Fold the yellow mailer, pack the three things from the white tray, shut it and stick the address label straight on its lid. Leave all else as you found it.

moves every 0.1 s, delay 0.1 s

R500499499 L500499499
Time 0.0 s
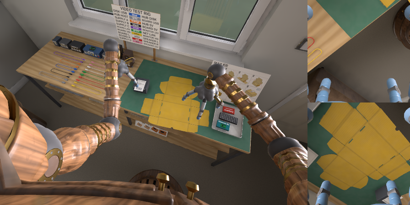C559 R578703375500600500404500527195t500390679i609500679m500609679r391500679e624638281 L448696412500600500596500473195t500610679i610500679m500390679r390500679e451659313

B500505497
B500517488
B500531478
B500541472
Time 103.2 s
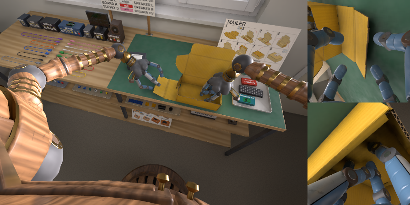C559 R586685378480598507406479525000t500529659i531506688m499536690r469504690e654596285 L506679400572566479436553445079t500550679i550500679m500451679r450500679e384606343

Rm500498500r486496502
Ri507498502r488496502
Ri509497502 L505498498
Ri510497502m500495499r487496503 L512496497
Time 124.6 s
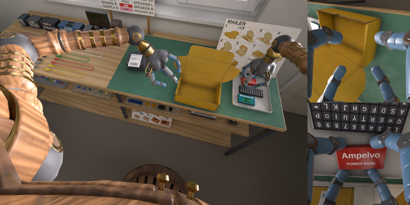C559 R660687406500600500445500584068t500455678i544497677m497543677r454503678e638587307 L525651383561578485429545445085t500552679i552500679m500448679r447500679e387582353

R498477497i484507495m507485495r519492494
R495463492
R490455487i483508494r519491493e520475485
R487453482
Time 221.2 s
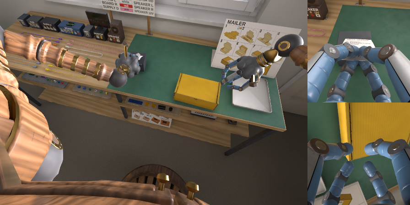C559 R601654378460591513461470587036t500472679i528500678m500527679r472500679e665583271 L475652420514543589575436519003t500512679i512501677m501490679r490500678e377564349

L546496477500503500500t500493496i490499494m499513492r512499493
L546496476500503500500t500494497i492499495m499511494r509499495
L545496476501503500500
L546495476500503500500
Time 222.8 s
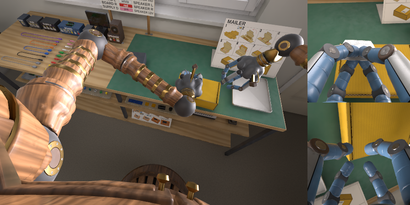C559 R600654378460591513461470587036t500472679i528500678m500527679r472500679e664583271 L553650381528542586577436506003t500512679i512501677m501490679r490500678e444589369

L531511483
L519506489
hold
hold
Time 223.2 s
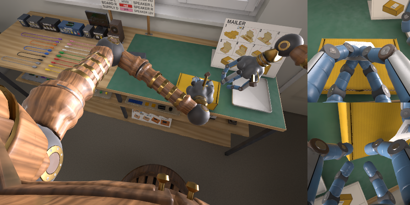C559 R600654378460591513461470587036t500472679i528500678m500527679r472500679e664583271 L564654375528542586577436506003t500512679i512502678m501490679r490500678e459595367

hold
hold
hold
L500499499i490499494
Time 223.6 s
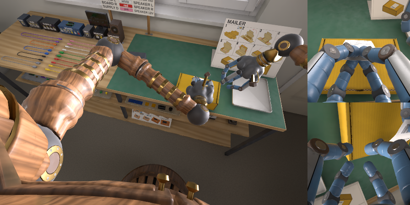C559 R600654378460591513461470587036t500472679i528500678m500527679r472500679e664583271 L564654375529542586577436506003t500512679i512502678m501490679r490500678e459595367

hold
hold
hold
R482501507499500497500 L499507501
R466504514498500493500 L500514503
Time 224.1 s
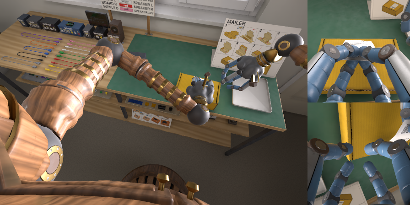C559 R600654378460591513461470587036t500472679i528500678m500527679r472500679e664583271 L564654375529542586577436506003t500512679i512502678m501490679r490500678e459595367

R459505518497500491500e479488545 L499514503
R459505518498500492500e477487544 L499509500
R460504516498500492500e474489543 L499507497i489499493e500508497
R462505514498500492500e471492543 L498507495
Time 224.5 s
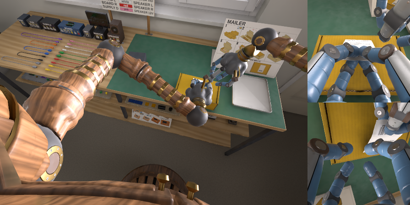C559 R585657385470595510459478588036t500472679i528500678m500527679r472500679e656578287 L565660376529542586576436506003t500512679i512502678m501490679r490500678e460598366

R466508512497500489500e468491542 L497509494
R472513508496500487500e466491540 L497510494
R481518502496500485500e466490537 L498511495
R491519497496500484500e470493530 L498511495
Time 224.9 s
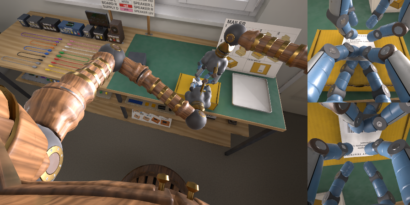C559 R571661391485599504456490589036t500472679i528500678m500527679r472500679e643574305 L564664374529542586576436506003t500512679i512502677m501490679r490500678e460601364

R496515497498500490500e480501518
R498511499e491505507
R500509498 L500499499
R500508498500500500500 Lm499512493
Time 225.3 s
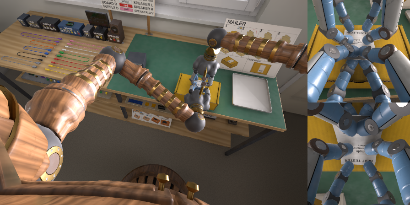C559 R570668390500600500455500589035t500473679i528500678m500527679r472500679e636572313 L564667373529542586576436506003t500512679i512502677m501490679r490500678e461603363

R499507499i500499501 Lt500494497i487499492m500514492r512500493
R499507499 Lt500493496i486499491m500516490r514500492
R499507499 Li485499490m500517489r515500491
Rt500497502i501499502m500501500 Lm500516490
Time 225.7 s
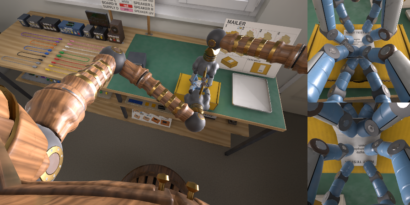C559 R570669391500600500455501589034t500474678i527501678m500527679r472500679e635573314 L564668373529543586577436506004t500513679i512502677m500489679r489500679e460603364

hold
Ri502498502 L499498499
Rt500497502 L499499500500500500500
Rt500496502i503499501
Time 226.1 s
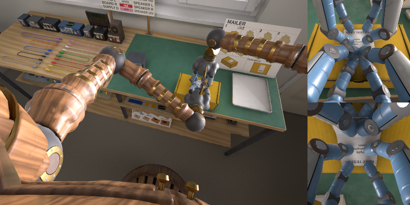C559 R570669391500600499455501589035t500474678i526500679m500528679r472500679e635573314 L564668373529543586577436506004t500512679i511501677m500489679r489500679e460603364

Ri504499501
Rt500496503i504499502
Lt500494497i487499492m500514492r512500493
Ri505498502 L500498499t500498499i495500497m500506497r505500497
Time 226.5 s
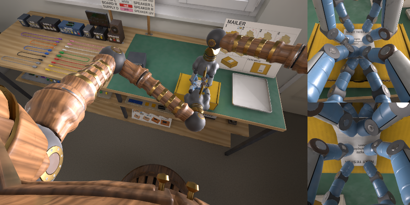C559 R570669391500600499455501589035t500473678i526500678m500528679r472500679e635573314 L564668373529543585577436507004t500512679i511502677m500489679r489500679e460603364

Rt500495503 L500497499t500501500i501500500m500499500r499500500
L499496499t500501500i501500500
Rt500495502 L499497499501500500500t500502499i502500499m501499499r499501499
Rt500495502 Lt500504499i504499500m502496498r497502498
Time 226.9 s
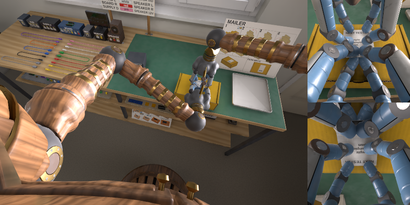C559 R569669391500600499455501589035t500473679i528499679m500527678r473500679e635573314 L564667373529543586577436507009t500514679i513502678m498486681r486498680e460603364

Ri504500501 Lm503497498
Rt500495502i504501501 Lm503497498r497502499
Rr499501501 Li501500500m503497499
Ri503501501m499501501 Li499500500m503498499
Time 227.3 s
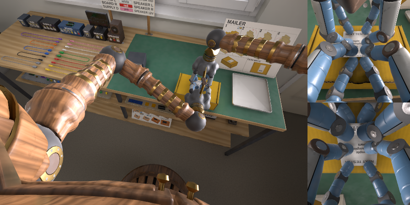C559 R569669391500600500455500590035t500473679i529499679m500527678r473499678e635573314 L564667373529543586577436506015t500518678i517501678m498483679r483500678e461603364

Ri502502501 L498499499t500499500i500499500m501501500r501500500
L498499496t500496498i496499498m499507498r506500497
Ri501502501m499502502r498502501 L497499493t500493496i491499495m499512495r511500494
L496499488t500501501i502500502m499499501r499500501
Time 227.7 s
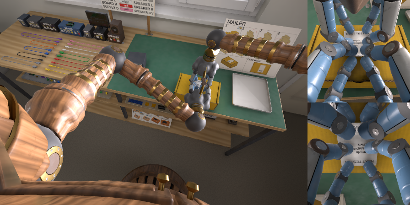C559 R570669391500600500455500589035t500472679i529499679m500527678r473499678e635573314 L564666373528543586577436506014t500517678i516500677m501483678r484500678e461603364

L494499484m500496502r496500502
Ri500502501 L492497476m502495502r496500502
L489495470m502496501r497501501
Rt500497501m499504502r498501502 L480492468m501498500r502500498
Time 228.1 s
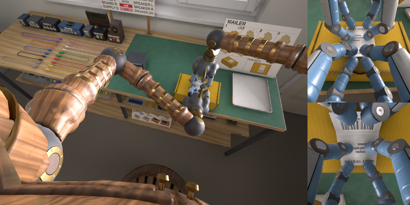C559 R569669390500600500455500589035t500471680i529500679m500526678r473500678e635573313 L561666367528542586577436507015t500517679i517500679m499483679r479500681e461604363

Rm499505502 L469489477t500502500i502500500
R500502499t500498501i499501501r497500502 L460489485501500500500t500507500i507500500m500494500r495500499
R500496499i499501500 L454488488t500512500i512500500m500489500r489500500
R499488495m499504501 L452486489t500516500i517500500m500484500r484500500
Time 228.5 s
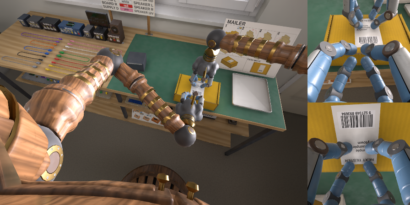C559 R569669391500600500455500589038t500469680i529501680m500527679r473501679e635573314 L549662357529542586577436506020t500520679i519500679m500480679r480500679e456604364

R496480488t500503499i499499499m500501500r499499500 L453486489t500516500i517500500m500483500r483500500
R492481477m500498499r501499499e507490495 L468490492e477495502
R489490469e509492493
R491503473m501498499r501500499 L498499500
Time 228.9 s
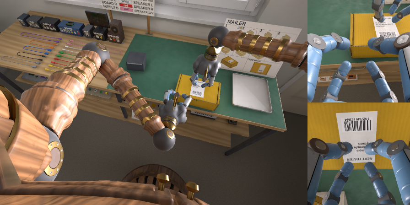C559 R568662385500600501455500589040t500471680i528501679m499530680r471500680e638569311 L531657352530542586576436505056t500538679i537500679m500463679r463500679e444600366

R495513484t500501499
R498516492
R499514496
R499510498
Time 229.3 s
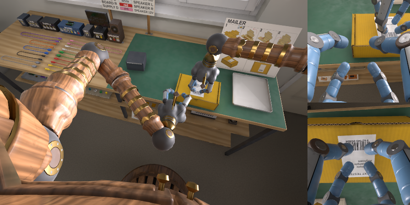C559 R565666377500600501455500589036t500472679i528500679m500528679r472500679e640570309 L531656352529542586577436506060t500540679i540500679m500460679r460500679e443600366

R499508499
R499505499
R500505499
R500505499
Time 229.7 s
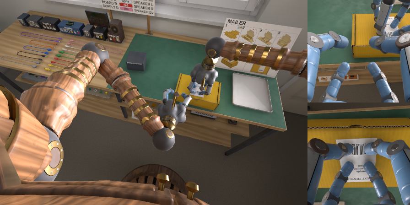C559 R565669377500600501455499589035t500472679i527500679m500527678r472500678e640572309 L531656352529542586577436506060t500540679i540500679m500460679r460500679e444600366

Rm499501501
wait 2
R500492499t500495500i506500499m499506501r494501501
R501479498t500489500i513500499m499514501r487501501e502489499
R509472493500500502500t500485500i517500499m500517500r484500500e512483490
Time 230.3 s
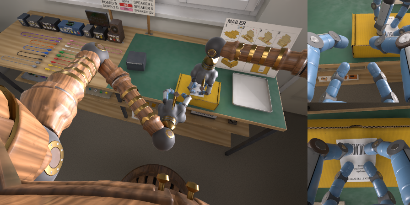C559 R565668377500600501455499589037t500472679i528500679m500528679r471500679e640572309 L531656353529542586577436506060t500540679i540500679m500460679r460500679e443600366

R519474486501500505500t500487500i513500501
R531481480502500507500m500507500
R540487476503500509500
R543491474503500510500i501500500e538507443
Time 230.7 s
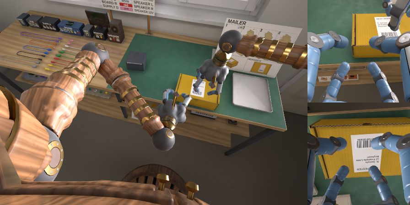C559 R573657372494600503455495589069t500456679i544500679m500544679r456500679e651567298 L531656352529542586577436506060t500540679i540500679m500460679r460500679e444600366

R543491474503500510500e533505442
R542490475503500510500e528509441
R541491475502500510500e524511440
R541491474502500510500e518511443
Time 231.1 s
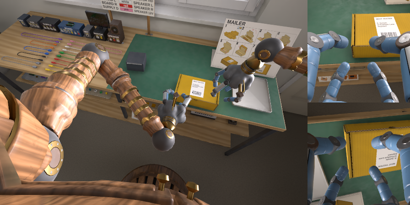C559 R592654361479597508457483589070t500455679i545500679m500545679r456500679e666570271 L531657353529542586577436506060t500540679i540500679m500460679r460500679e443601366

R542491474503500510500e514512442
R542491475503500510500
R538491476502500509500
R522495485501500505500
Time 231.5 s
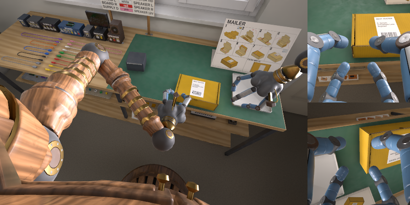C559 R610650350464593513460473588070t500455679i545500679m500545679r456500679e673576244 L531657353529542586577436506060t500540679i540500679m500460679r460500679e443601366

R506498496
hold
hold
R499499499500500500500
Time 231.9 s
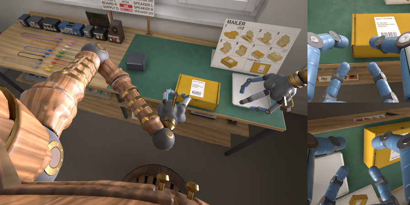C559 R616649347460591514462470587070t500455679i545500679m500545679r455500679e673578237 L530657353529542586577436506060t500540679i540500679m500460679r460500679e443600366

hold
hold
hold
hold
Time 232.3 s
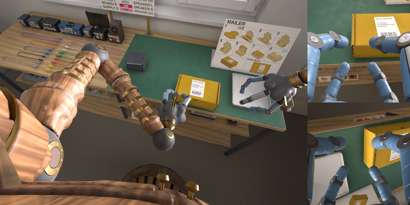C559 R616649347460590514462470587070t500455679i545500679m500545679r455500679e673578237 L530657353529542586577436506060t500540679i540500679m500460679r460500679e443601366

hold
hold
hold
hold
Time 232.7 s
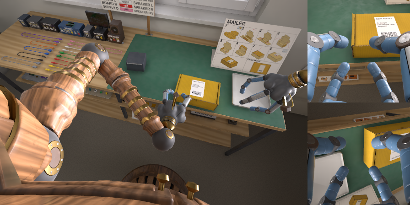C559 R616649347460591513462470587070t500455679i545500679m500545679r455500679e673578237 L530657353529542586577436506060t500540679i540500679m500460679r460500679e443601366

hold
hold
hold
hold
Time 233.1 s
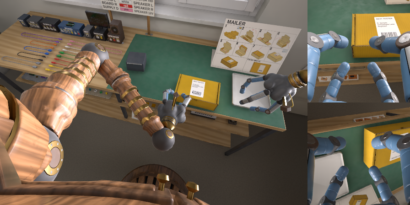C559 R616649347460591513462470587070t500455679i545500679m500545679r455500679e673578237 L530657353529542586577436506060t500540679i540500679m500460679r460500679e443601366

hold
hold
hold
hold
hold
hold
hold
hold
hold
hold
hold
hold
R499499499
done
